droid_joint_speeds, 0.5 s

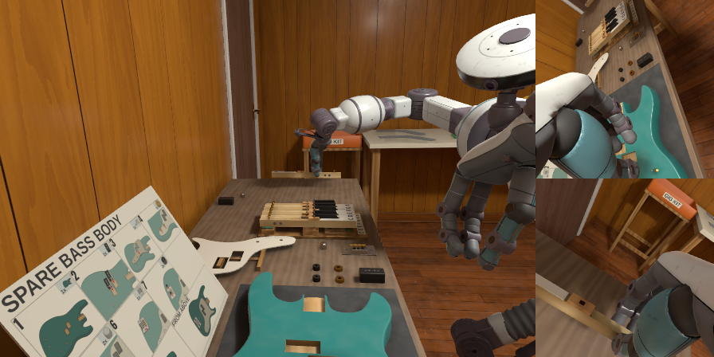R joints -23 104 57 112 63 -102 118, 654 -567 72, 1 0 -100, 7 -100 0, 7, tips 22 43 153, 34 71 154, 9 70 154. L joints -38 67 113 130 121 -89 -49, 382 498 264, 24 24 -94, -40 91 13, 20, tips 21 -38 153, 34 -78 154, 9 -78 155. Torso joints 270. Base. Camera 551 972 490, 19 -94 -28, -98 -19 -4

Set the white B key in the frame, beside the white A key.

[0.22, -0.18, 0.09, 0.30, -0.09, 0.42, -0.79, 1.00, 0.000, 0.000, 0.000, 0.000, 0.000, 0.000, 0.000, 0.000, 0.000, 0.00, 0.00, 0.00, 0.00, 0.00, 0.00, 0.00, 0.83, 0.000, 0.000, 0.000, 0.000, 0.000, 0.000, 0.000, 0.000, 0.000, 0.000, 0.000, 0.000, 0.000]
